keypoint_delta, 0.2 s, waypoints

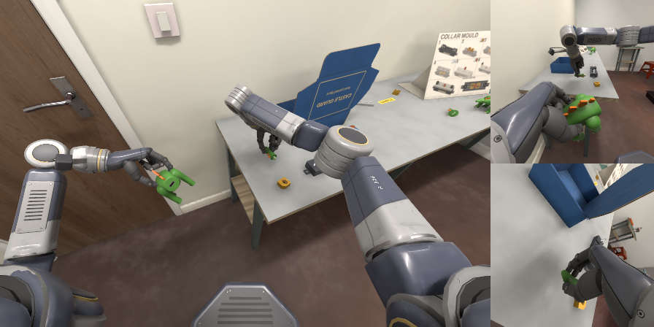R 90 471 485, 6 97 -25, 87 7 48, 17, tips 16 29 125, 24 61 125, 6 61 125, -10 43 56, -22 42 51. L -235 407 304, 63 75 -23, -60 28 -75, 23, tips 15 -21 124, 14 -72 125, 6 -46 62, -10 -43 56, -22 -42 51. Base. Head 0 49. Camera 1327, 0 75 66, 100 0 0

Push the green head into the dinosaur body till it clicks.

R520477487489503518461504506t501512497i499496499m500494498r500500500l501499501 L544492497501508529485513504t504459484i508543480m500500500r500501500l500500500 B500500500 E501500
